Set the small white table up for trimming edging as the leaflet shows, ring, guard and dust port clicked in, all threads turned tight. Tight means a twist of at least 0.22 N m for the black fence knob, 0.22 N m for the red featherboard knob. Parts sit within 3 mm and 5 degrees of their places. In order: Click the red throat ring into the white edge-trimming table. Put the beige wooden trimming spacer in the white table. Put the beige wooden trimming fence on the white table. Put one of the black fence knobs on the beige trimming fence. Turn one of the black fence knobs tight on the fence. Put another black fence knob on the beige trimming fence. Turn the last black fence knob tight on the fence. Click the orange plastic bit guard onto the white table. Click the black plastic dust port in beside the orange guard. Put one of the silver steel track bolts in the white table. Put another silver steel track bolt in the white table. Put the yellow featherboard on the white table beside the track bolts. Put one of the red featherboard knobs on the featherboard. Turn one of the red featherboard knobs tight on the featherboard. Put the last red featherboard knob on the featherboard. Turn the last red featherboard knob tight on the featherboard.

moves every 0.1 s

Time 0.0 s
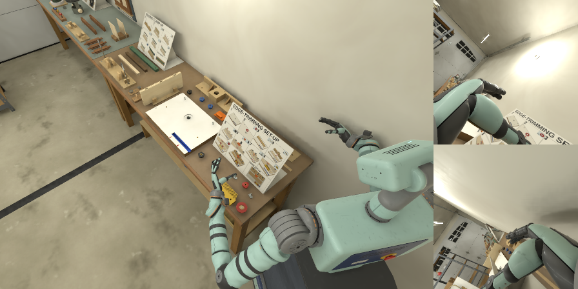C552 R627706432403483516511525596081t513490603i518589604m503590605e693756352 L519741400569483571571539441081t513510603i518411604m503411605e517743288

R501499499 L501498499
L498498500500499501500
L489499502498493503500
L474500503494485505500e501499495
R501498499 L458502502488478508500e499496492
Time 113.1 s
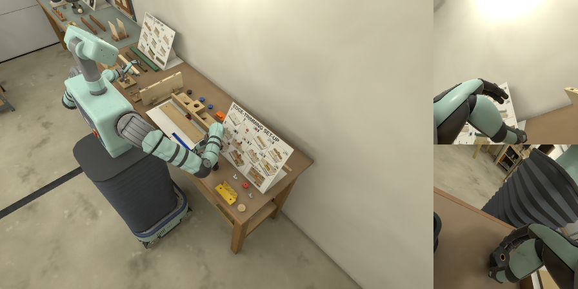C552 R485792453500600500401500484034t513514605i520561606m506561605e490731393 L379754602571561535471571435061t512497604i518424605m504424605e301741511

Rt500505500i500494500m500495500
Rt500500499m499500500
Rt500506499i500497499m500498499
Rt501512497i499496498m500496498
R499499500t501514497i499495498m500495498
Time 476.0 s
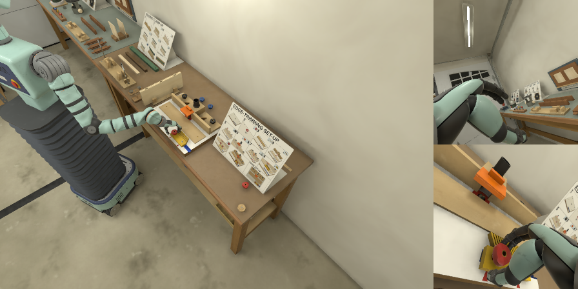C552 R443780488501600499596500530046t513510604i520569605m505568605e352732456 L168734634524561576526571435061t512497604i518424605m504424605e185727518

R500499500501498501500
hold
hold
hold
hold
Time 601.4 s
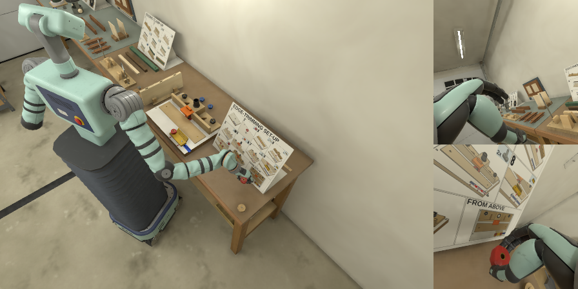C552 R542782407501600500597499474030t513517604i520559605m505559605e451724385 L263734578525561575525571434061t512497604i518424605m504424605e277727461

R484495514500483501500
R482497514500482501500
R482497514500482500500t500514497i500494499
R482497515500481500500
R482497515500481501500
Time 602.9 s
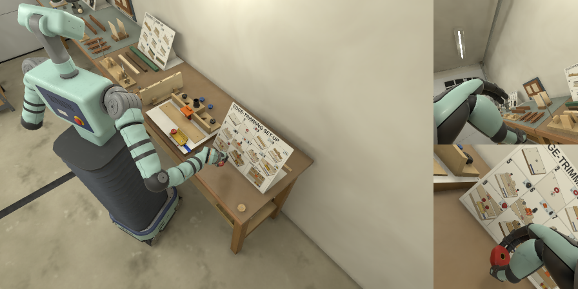C552 R513778430500600500574500568030t512517604i521559605m505559605e452703364 L263734578525561575525571434061t512497604i518424605m504424605e277727461

R483497515500481500500
R482497515500481501500
R482497515500482501500
R482497515500482501500
R482497515500481501500
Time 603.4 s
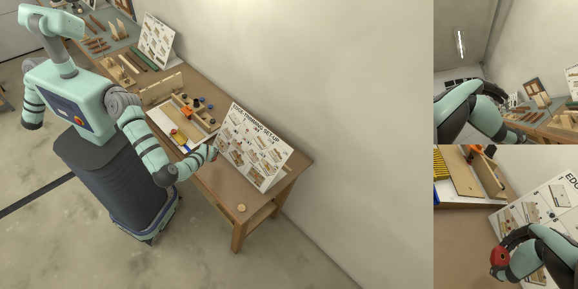C552 R502777438500600500542500591030t512517604i521559605m505559605e462694364 L263734578525561575525571434061t512497604i518424605m504424605e277727461

R483496516500481500500
R483496516501481500500
R482497515500481501500
R482496515500481501500
R482496516500482501500
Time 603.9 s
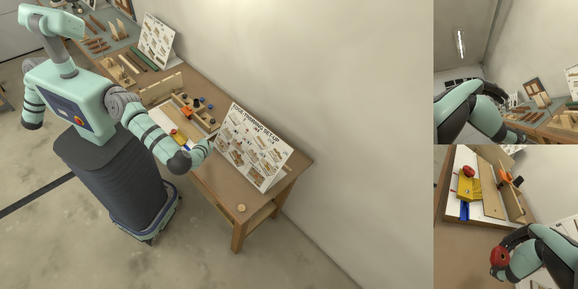C552 R492775446500600500508500600030t512517604i521559605m505559605e475684371 L263734578525561575525571434061t512497604i518424605m504424605e277727461

R482496516500482500500
R482496515500481500500t502514497
R481497515500481501500
R481497516500482501500
R482496515500482500500
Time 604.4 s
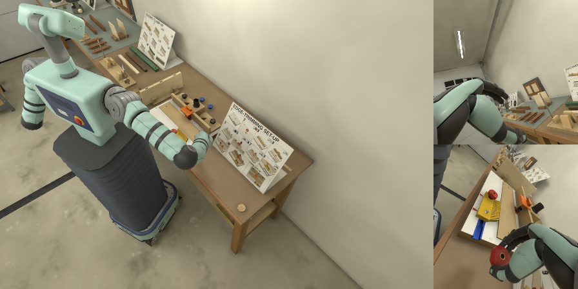C552 R481774455500600500473500596030t513517604i521560605m505559605e479686377 L263734578525561575525571434061t512497604i518424605m504424605e277727461

R482496515500481500500
R482497515500481500500
R482497515500482501500
R482496515500482501500
R481496515500482500500
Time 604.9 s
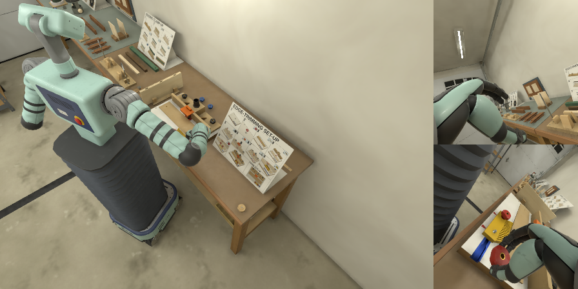C552 R472773463500600500441500581030t513517604i521560605m505559605e482691384 L263734578525561575525571434061t512497604i518424605m504424605e277727461

R481497515500482500500
R482497515499482500500
R482496515499482501500
R482496515500482501500
R483497514500483500500
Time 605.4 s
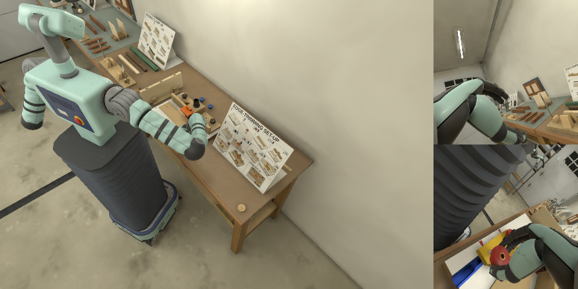C552 R462772470500600500419500558030t513517604i521560605m505559605e485697395 L263734578525561575525571434061t512497604i518424605m504424605e277727461

R485497512500484500500
R488497510500487500500
R491498507500491500500
R495498504500495501500
hold
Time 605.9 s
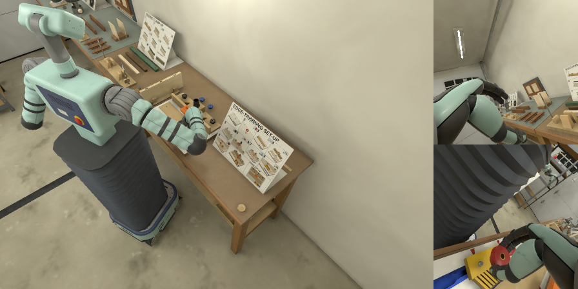C552 R455771476500600500407500537030t513517604i521560605m505559605e486701403 L263734579525561575525571434061t512497604i518424605m504424605e277727461

hold
hold
R500499500
hold
R499499499
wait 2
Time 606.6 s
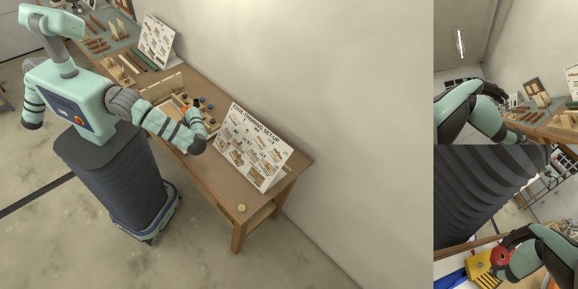C552 R455771475499600500407499537030t513517604i521560605m505559605e486701403 L263734579525561575525571434061t512497604i518424605m504424605e277727461

hold
R501505498
R503511496
R503513496
R502512497
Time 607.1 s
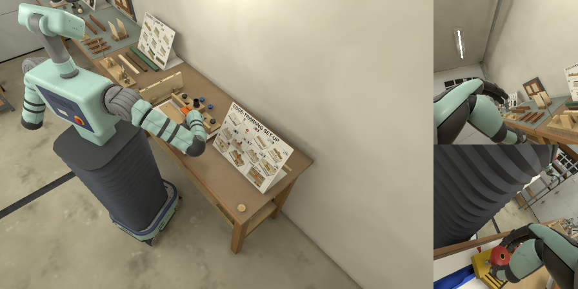C552 R456776474499600500407499537030t513517604i521560605m505559605e485703403 L263734578525561575525571434061t512497604i518424605m504424605e277727461

R501510498
R500507500
R500505500
R500503500
hold
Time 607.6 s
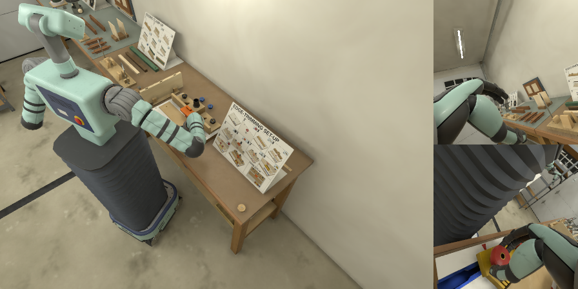C552 R456780474499600500407499537030t513517604i521560605m505559605e483705403 L263734578525561575525571434061t512497604i518424605m504424605e277727461

hold
R501500500500508500500
R501500501500516500500
R501500500500518499500
R500500500500518500500e493502485
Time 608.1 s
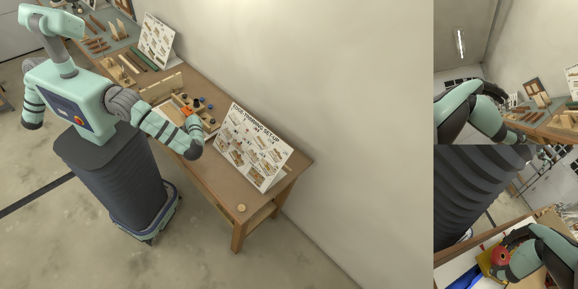C552 R456780474500600500417500556030t513517604i521560605m506559605e482705399 L263734578525561575525571434061t512497604i518424605m504424605e277727461

R501500500500519500500
R501500500500519500500
R501500500500518500500
R501500500500519500500
R501500500500519500500
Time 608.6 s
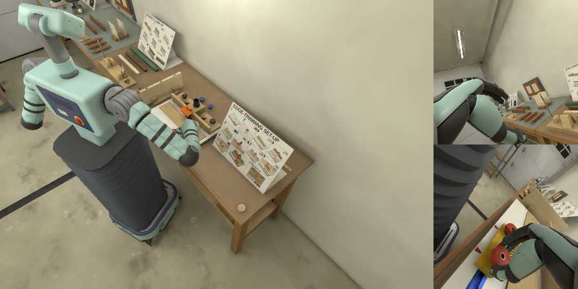C552 R457780474499600500441500581030t513517604i521560605m506560605e478705392 L263734578525561575525571434061t512497604i518424605m504424605e277727461

R501500500500519500500
R501500500500518500500
R500500500500517500500t500510498i499495499m500495498
R501500500500511499500t500504500i500498500m500498500
Rt500499500i500501500m500501500
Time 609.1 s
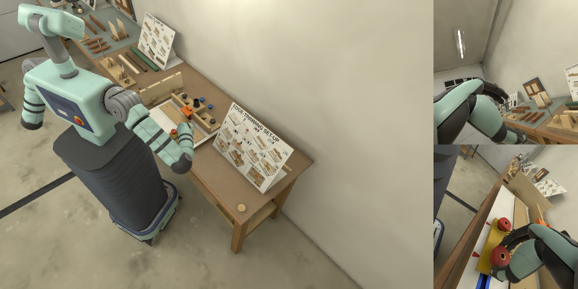C552 R457780473500600500465500594031t512517604i521560605m506560606e471709386 L263734578525561575525571434061t512497604i518424605m504424605e277727461

R501500500500501500500t501499500i500501500m500501500
Rt501498500i500502500m500502500
Rt501498500i500502500m500502500
Rt500495500i500507500m500507500
Rt500494500i499508500m500508500
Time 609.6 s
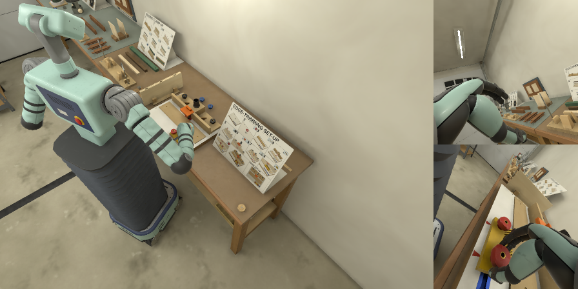C552 R457780473499600500465500594040t513513604i521565605m506566606e471709385 L263734578525561575525571434061t512497604i518424605m504424605e277727461

Ri499506500m500506500
hold
Rt500499500
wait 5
R500497501
R500489501
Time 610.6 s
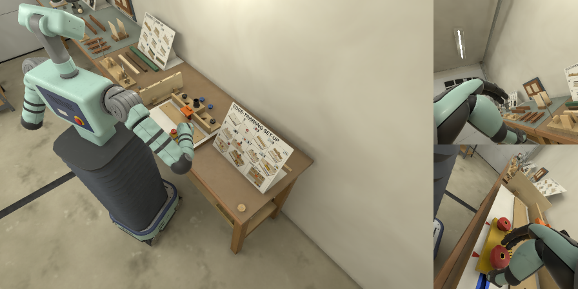C552 R457779474499600500465500594048t513509604i520569605m506570606e471709385 L263734578525561575525571434061t512497604i518424605m504424605e277727461

R501481500
R501478500
R500479500e503492496
R500486500e501496497
Re501498499
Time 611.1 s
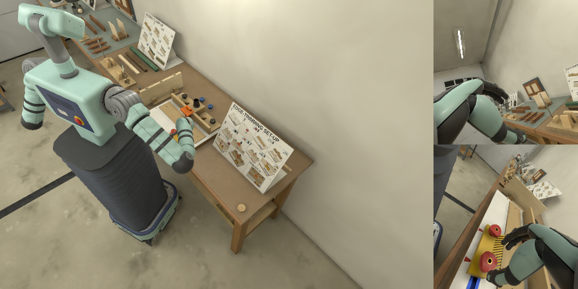C552 R457770473500600500465500594048t513509604i520569605m506570606e473705384 L263734578525561575525571434061t512497604i518424605m504424605e277727461

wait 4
R501499501
hold
hold
hold
Rt504502501i500503500
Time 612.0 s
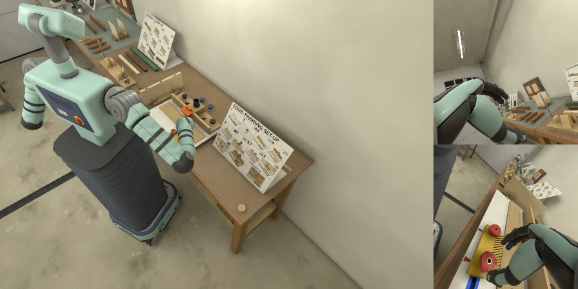C552 R457770474500600500465500594048t513509604i520570605m506570606e474704384 L263734578525561575525571434061t512497604i518424605m504424605e277727461

Rt524514499i501516498m500509501
Rt542534489i501532491m499529499
Rt541552474i502539483m498545490
Rt518560463i501530483m498541485
Rt493550466i501517488m499531481
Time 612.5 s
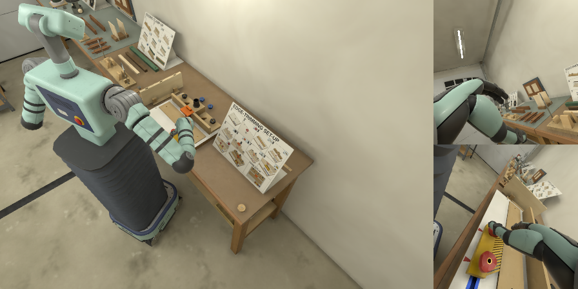C552 R457770473500600500465500594035t563567576i522612589m504617596e474704384 L263734578525561575525571434061t512497604i518424605m504424605e277727461

Rt486529480i500508493
Rt490510494i500502498m500507494
Rt497497505i501495505m500485511
Rt493491511i502485512m500436517
Rt486486513i502481513m500410487
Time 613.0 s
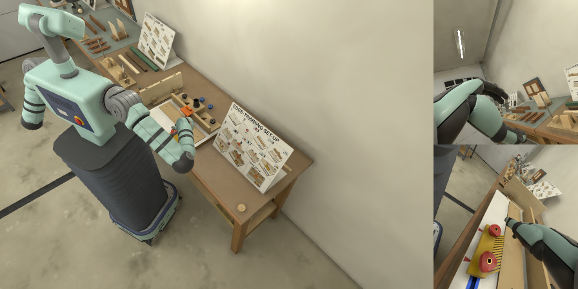C552 R457770473500600500465500594014t548581569i523611591m504605602e474704384 L263734578525561575525571434061t512497604i518424605m504424605e277727461

Rt481486510i502486509m500427456
Rt485490505i501491504m500467454
Rt492496500i500493503
Rt496498500
Rt499497502m500500495
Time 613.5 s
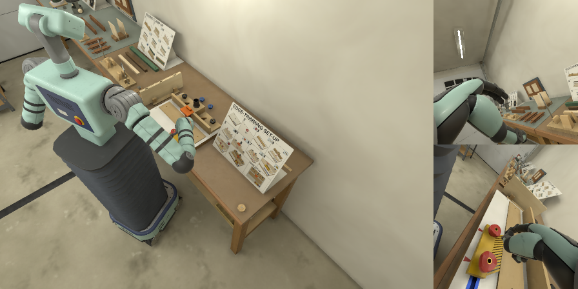C552 R457770473500600500465500594000t528568578i525593601m504533558e474704384 L263734578525561575525571434061t512497604i518424605m504424605e277727461

R500500495498500499500t500497501
R500503484495500497500
R500507477492500496500t500499500
R500511476492500497500
R501513483494500498500
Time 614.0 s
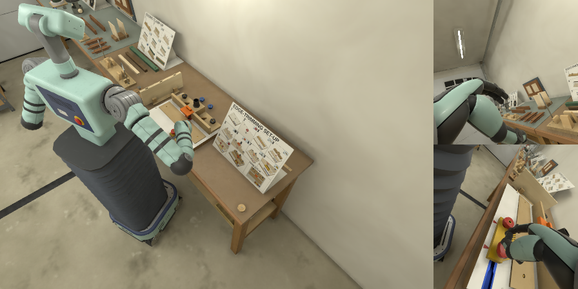C552 R457774463504599489465512593000t528566579i524592602m504533554e473702380 L263734578525561575525571434061t512497604i518424605m504424605e277727461

R502513492
R503510505
R505504517
R512500519
R520499513
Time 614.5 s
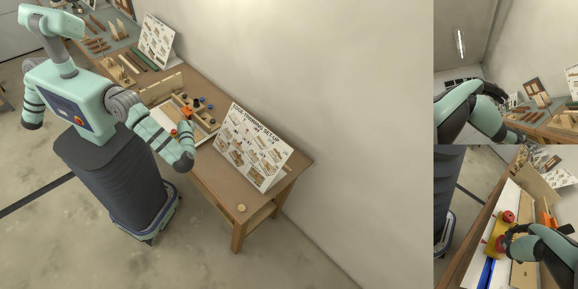C552 R461778468505599487465513593000t528566579i524592602m504533554e474705385 L263734578525561575525571434061t512497604i518424605m504424605e277727461

R522499503
R519499491e505489496
R514499484e501488490
R507499482
R501499484
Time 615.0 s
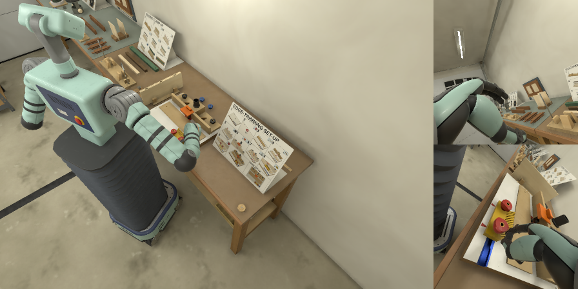C552 R469778463505599488466513593000t528566579i524593602m504533554e476699382 L263734578525561575525571434061t512497604i518424605m504424605e277727461

R495499486
R491499488
R487499491i503500501
R483500497499499500500i503501500
R482500503i504503499
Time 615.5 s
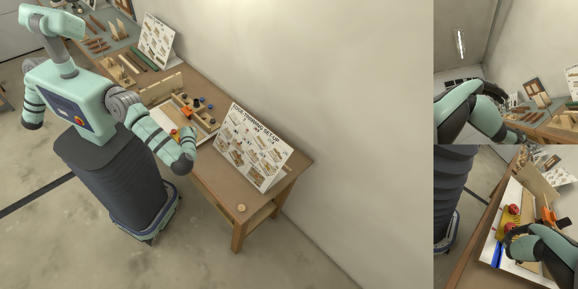C552 R464778457505599488466513593000t528566579i522589604m504533554e474698378 L263734578525561575525571434061t512497604i518424605m504424605e277727461

R484499509i504502499
R486499515i505504499
R491499521i503506498
R498498525i501506498
R508499522i499504498
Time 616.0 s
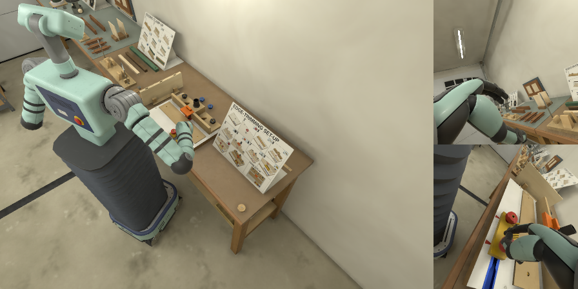C552 R459778467505599487465514593000t528566579i527592602m504533554e472705383 L263734578525561575525571434061t512497604i518424605m504424605e277727461

R519499513i498502499
R523499502i498500500e507494503
R520499491e504490495
R513499484
R507499483
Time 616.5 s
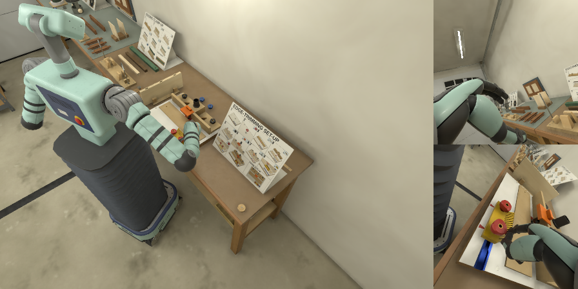C552 R468778464505599487465514593000t528566579i524593602m504533554e476701384 L263734578525561575525571434061t512497604i518424605m504424605e277727461

R501499484
R496499485
R491499488
R486499492
R484500497
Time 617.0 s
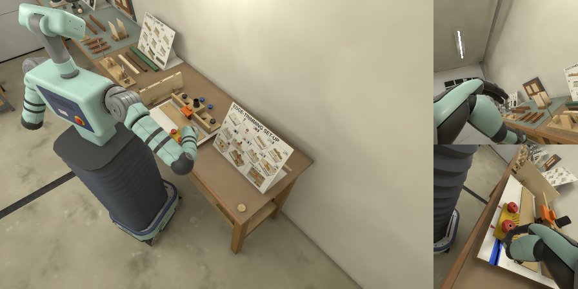C552 R465778457505599487466513593000t528566579i522589603m504533554e474698378 L263734578525561575525571434061t512497604i518424605m504424605e277727461

R484500503
R484499510i503503499
R485499515i503504498
R491499520i501506498
R499499524i500505498
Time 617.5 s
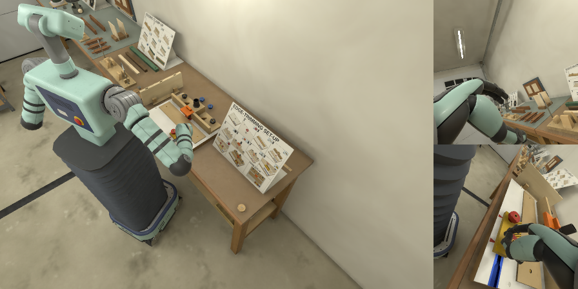C552 R458778464505599487465514593000t528566579i526591602m504533554e471704381 L263734578525561575525571434061t512497604i518424605m504424605e277727461

R509499522i499505498
R519499514i499502499
R522499501i499500500
R519499490i499499501e504489494
R514499484
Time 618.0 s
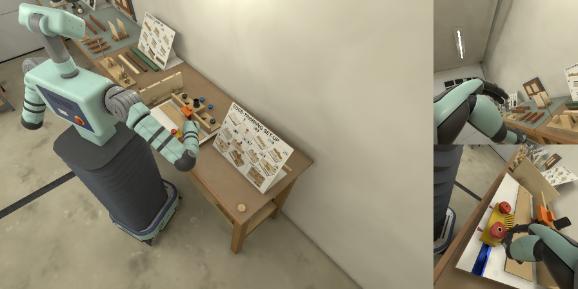C552 R467778467505599487465514593000t528566579i525593601m504533554e475703385 L263734579525561575525571434061t512497604i518424605m504424605e277727461

R507499483
R501499484
R496499486
R491499489i502499500
R486500492i503499500
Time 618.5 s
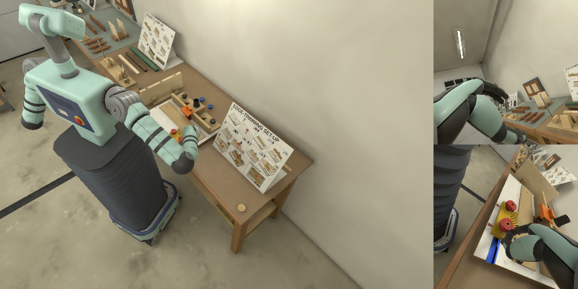C552 R467778458505599488466513593000t528566579i520591603m504533554e474698379 L263734578525561575525571434061t512497604i518424605m504424605e277727461

R483500496i503500499
R483499503i504503499
R484499509i504504498
R486499515i503504498
R491499521
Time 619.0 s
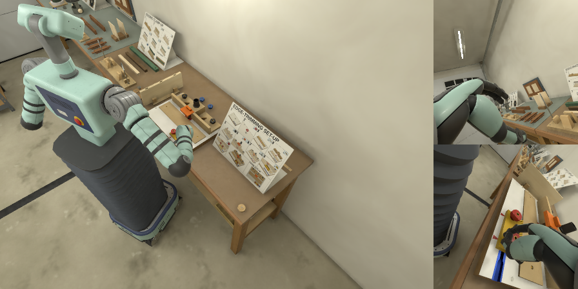C552 R458779461505599487465514593000t528566579i526588602m504533554e471703379 L263734578525561575525571434061t512497604i518424605m504424605e277727461

R499498525i501506498
R509499522i500505499
R519499513i498502500
R522499502e507494503
R520499491
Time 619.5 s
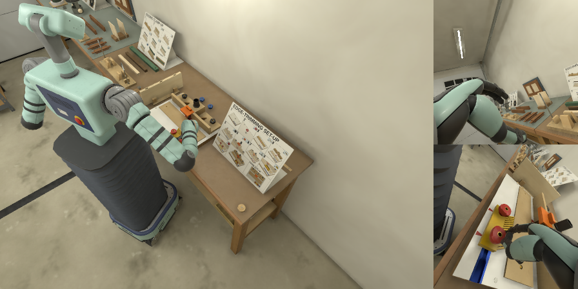C552 R466779468505599487465514593000t528566579i524593601m504533554e474705386 L263734579525561575525571434061t512497604i518424605m504424605e277727461

R514499484i499499501
R507499483
R501499484
R495499486i501499500
R491499488i502500500
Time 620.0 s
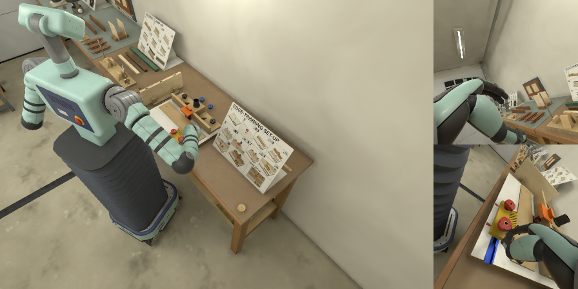C552 R468778459505599488466513593000t528566579i521592602m504533554e474699380 L263734578525561575525571434061t512497604i518424605m504424605e277727461

R487500491i503500500
R484500497i503501499
R484499503i503501499
R484499509
R485499515i504504498
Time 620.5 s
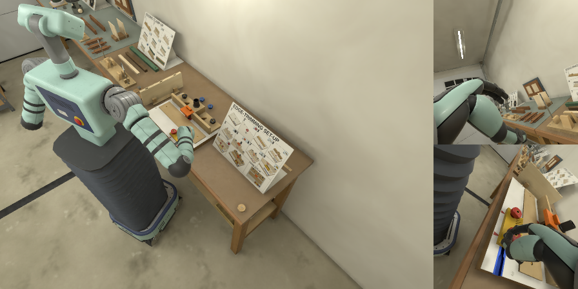C552 R460779459505599487465514593000t528566579i525586604m504533554e471702378 L263734578525561575525571434061t512497604i518424605m504424605e277727461

R491499521i502505498
R499498526i501506498
R502499521i500505499
R502499509i498502500
hold
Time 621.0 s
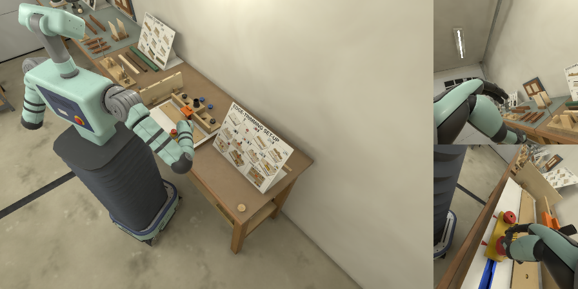C552 R459779468505599487465514593000t528566579i525593601m504533554e472708385 L263734579525561575525571434061t512497604i518424605m504424605e277727461

hold
R500499500
hold
R502499502
R512499503e503499502
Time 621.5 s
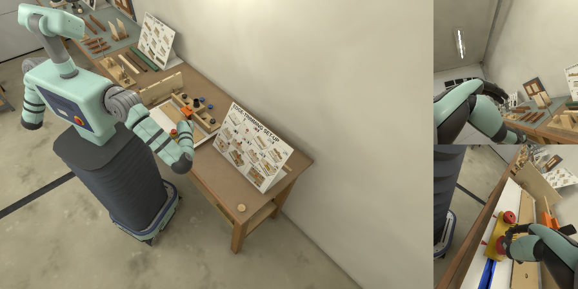C552 R460779468505599487465514593000t528566579i524593602m504533554e472708385 L263734578525561575525571434061t512497604i518424605m504424605e277727461

R521499503
R522499496
R518499487
R510499483
R504499483i500499500
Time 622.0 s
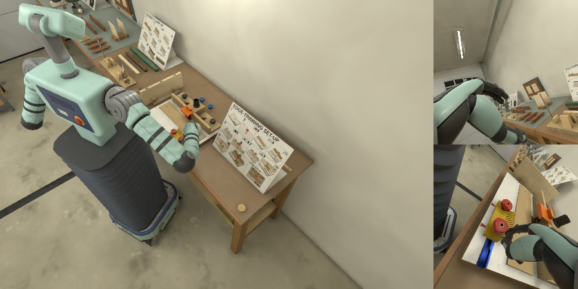C552 R468779464505599487465514593000t528566579i524593602m504533554e475702383 L263734578525561575525571434061t512497604i518424605m504424605e277727461

R498499485
R493500487
R489500490
R485500494i503499501
R483499500
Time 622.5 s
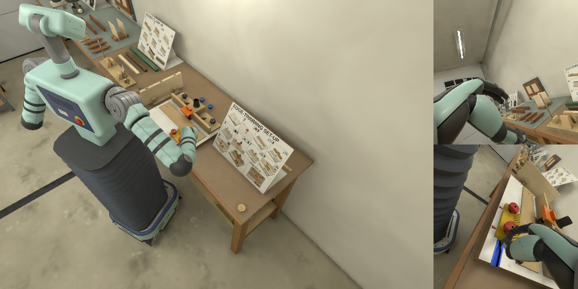C552 R464779457505599487466513593000t528566579i522588603m504533554e472700378 L263734578525561575525571434061t512497604i518424605m504424605e277727461

R484499506i504503499
R485499512i503503499
R488499517
R495499523i501506498
R503499526i500506498e501515518
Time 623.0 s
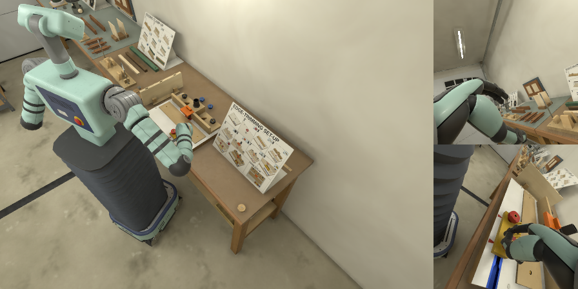C552 R458779465505599487465514593000t528566579i526590603m504533554e471706382 L263734578525561575525571434061t512497604i518424605m504424605e277727461

R514499518i499505498
R522499508i498502499
R522499496i498500500
R517499487
R510499483
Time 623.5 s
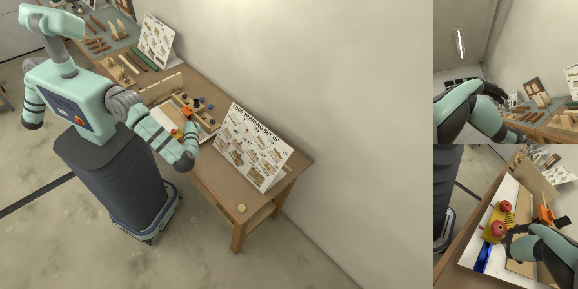C552 R467779466505599487465514593000t528566579i524593602m504533554e474704384 L263734579525561575525571434061t512497604i518424605m504424605e277727461

R504499483
R498499485
R493499487i501499500
R489499490
R485499494i503500500
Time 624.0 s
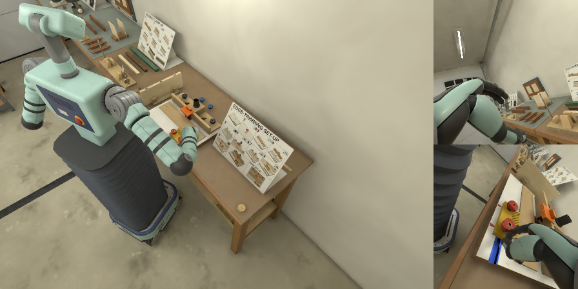C552 R466779458505599487466514593000t528566579i521589603m504533554e473699378 L263734578525561575525571434061t512497604i518424605m504424605e277727461

R483499500
R484499506i504503499
R485499513i504504499
R487499518i504505498e493518509
R495499523i501506498
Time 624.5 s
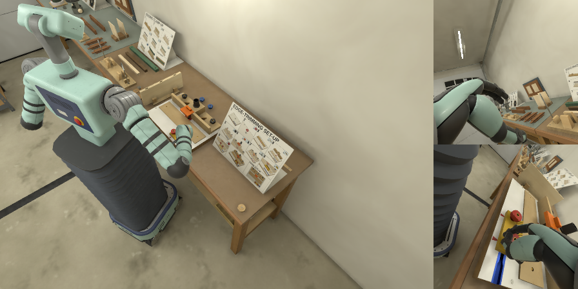C552 R458779462505599487465514593000t528566579i526589603m504533554e469705379 L263734578525561575525571434061t512497604i518424605m504424605e277727461

R503499525i501507498
R514499518i498504499
R522499508i498501500
R522499496
R517499487i499499500
